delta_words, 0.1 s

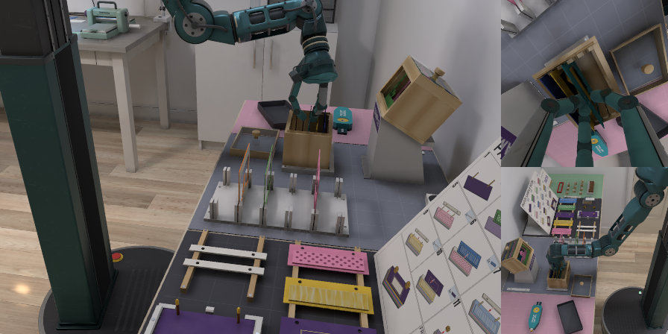R 163 417 1017, 0 100 0, -35 0 94, 5, tips 0 -7 152, 17 10 152, -5 3 152. Base. Camera 535, 1 49 87, 100 -3 0

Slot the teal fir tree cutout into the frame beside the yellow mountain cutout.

R up 2 near 1 tipaway 0 open 1t500503496i499500500m506497492 B500500500
